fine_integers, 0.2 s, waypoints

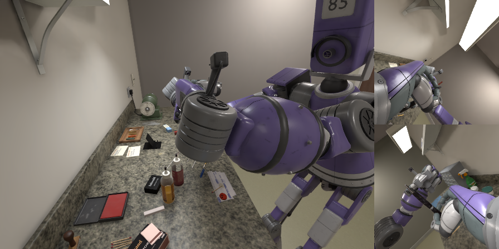R 547 -4 331, -54 80 -27, 83 56 1, 1, tips 18 35 105, 19 56 108, 7 46 63, -10 44 56. L 542 -18 422, -85 -53 -1, -53 85 -2, 0, tips 18 -35 107, 19 -53 108, 6 -45 63, -10 -43 56. Camera 746 354 503, -32 -85 -41, -93 37 -4
54697,-360,33138,-8861,-16854,-6844,81,1795,3513,10543,1922,5631,10776,664,4558,6282,-1001,4365,5572,54215,-1847,42158,4236,-15421,4463,0,1763,-3510,10701,1881,-5347,10850,644,-4451,6305,-1003,-4325,5551

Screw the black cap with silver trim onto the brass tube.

54686,-370,33238,-8783,-16883,-6786,0,1996,5080,9568,2150,4124,9866,665,4556,6290,-999,4362,5580,54189,-1829,42087,4218,-15426,4424,0,1763,-3410,10601,1881,-5547,10850,644,-4456,6303,-1001,-4329,5543
